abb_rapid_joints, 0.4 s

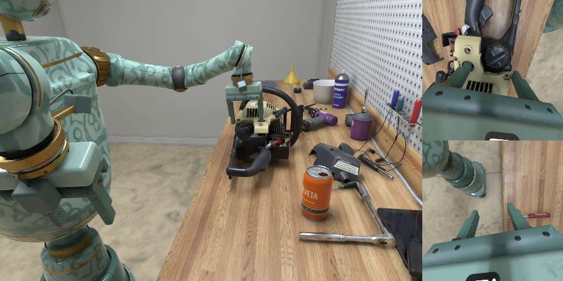R joints 106 77 -87 123 -99 107 -87, 352 -286 232, -5 33 -94, 98 18 1, 61. L joints 67 47 -47 91 118 -135 -16, 525 329 149, 9 -1 -100, -99 14 -9, 85. Torso joints 383. Camera 606 -553 475, -21 89 -41, 98 20 -6
T_ROB_R: MoveAbsJ [105.7,77.4,-86.9,122.6,-98.7,106.6,-86.9], vmax, fine, tool0;
T_ROB_R: g_MoveTo 60.5;
T_ROB_L: MoveAbsJ [66.9,47.1,-46.8,90.9,118.0,-134.7,-15.8], vmax, fine, tool0;
T_ROB_L: g_MoveTo 85.4;
Set_torso [382.7];

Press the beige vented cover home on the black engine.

T_ROB_L: MoveAbsJ [65.7,47.1,-46.5,91.6,116.3,-133.8,-16.3], vmax, fine, tool0;
T_ROB_L: g_MoveTo 70.0;
